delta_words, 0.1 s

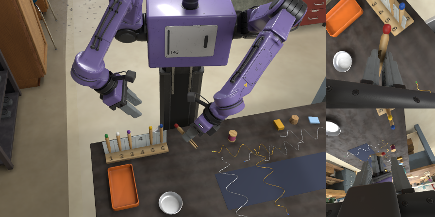R -83 712 640, 56 82 7, -3 -6 100, 38. L 85 832 622, -52 85 3, 53 29 80, 12. Base. Camera 999, 0 74 67, 100 0 0

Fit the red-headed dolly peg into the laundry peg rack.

R right 52 down 3 near 18 tipaway 9 cw 14 tipright 6 L up 15 away 2 tipaway 11 ccw 18 tipleft 6 close 12 B500500500
